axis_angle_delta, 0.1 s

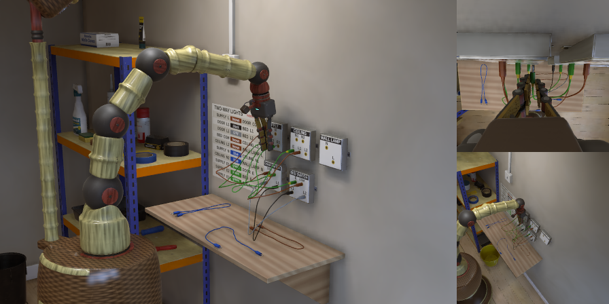R 641 -249 333, 18 -5 -98, -30 -95 0, 10. Base. Camera -1267 -1382 854, 80 55 -24, 57 -82 0

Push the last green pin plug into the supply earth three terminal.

position: -0.2 0.0 0.1; rotation: -0.46 -0.83 -0.32 0.3; gripper: 0.0
base: 0.0 0.0 0.0
